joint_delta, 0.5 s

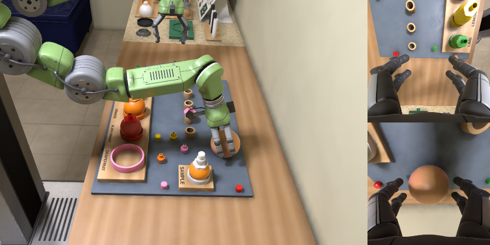R joints -7 34 11 55 26 -95 -54, 708 -135 929, 34 0 -94, 1 100 0, 102, tips 18 -60 147, 18 58 147, -18 59 147, -18 -59 147. L joints 14 -3 97 10 61 -135 39, 531 270 1062, 0 -17 -98, -100 0 0, 80, tips 18 48 146, 18 -48 146, -18 -48 146, -18 47 146. Torso joints 804. Base. Camera 519 -843 1604, 6 76 -65, 100 -3 6

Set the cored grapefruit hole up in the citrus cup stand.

R500515481476483539485486t500506500i500491500m500492500r500507500 L500500500500500500500501t500500500i500500500m500500500r500500500 B500500500
